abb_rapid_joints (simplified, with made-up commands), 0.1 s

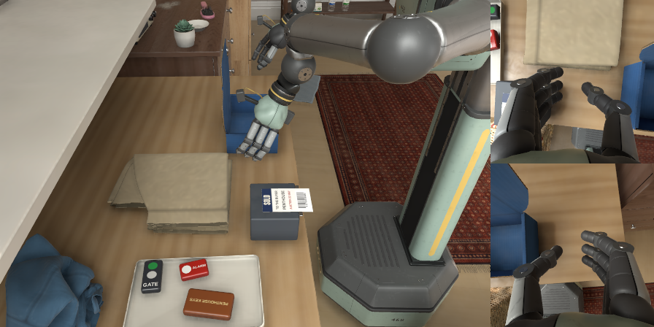R joints 103 52 -115 132 -64 -37 -107, 531 -211 132, 56 0 -83, 1 -100 0, 30, tips 0 -25 145, 23 22 146, 0 23 146, -23 23 147. L joints 104 51 -112 122 -72 -29 -110, 560 276 133, 48 11 -87, 4 -99 -11, 29, tips 0 24 144, 23 -23 147, 0 -23 147, -23 -23 147. Torso joints 728. Base. Camera 535 1055 721, 3 -77 -64, -100 -3 -1
T_ROB_R: MoveAbsJ [103.2,52.4,-115.1,131.8,-64.0,-37.0,-106.7], v10, fine, tool0;
T_ROB_R: g_MoveTo 29.8;
T_ROB_R: Set_thumb [0.0,-24.8,144.9];
T_ROB_R: Set_index [23.0,22.3,146.4];
T_ROB_R: Set_middle [0.0,22.7,146.3];
T_ROB_R: Set_ring [-23.0,22.7,146.6];
T_ROB_L: MoveAbsJ [103.9,50.7,-112.4,122.5,-72.4,-28.7,-110.0], v10, fine, tool0;
T_ROB_L: g_MoveTo 29.3;
T_ROB_L: Set_thumb [0.0,24.3,144.5];
T_ROB_L: Set_index [23.0,-22.7,146.6];
T_ROB_L: Set_middle [0.0,-22.8,146.7];
T_ROB_L: Set_ring [-23.0,-22.9,146.7];
Set_torso [728.1];
Set_base [0.0,0.0,0.0];

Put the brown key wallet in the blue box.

T_ROB_R: MoveAbsJ [103.2,54.9,-115.4,133.0,-62.9,-37.9,-109.5], v100, fine, tool0;
T_ROB_R: g_MoveTo 30.4;
T_ROB_R: Set_thumb [0.0,-25.3,144.6];
T_ROB_R: Set_index [23.0,22.6,146.5];
T_ROB_R: Set_middle [0.0,23.0,146.4];
T_ROB_R: Set_ring [-23.0,22.9,146.2];
T_ROB_L: MoveAbsJ [103.9,50.7,-112.4,122.5,-72.3,-28.7,-110.0], v60, fine, tool0;
T_ROB_L: g_MoveTo 29.7;
T_ROB_L: Set_thumb [0.0,24.2,144.6];
T_ROB_L: Set_index [23.0,-23.0,146.7];
T_ROB_L: Set_middle [0.0,-23.1,146.7];
T_ROB_L: Set_ring [-23.0,-23.2,146.8];
Set_base [6.4,13.1,-0.5];
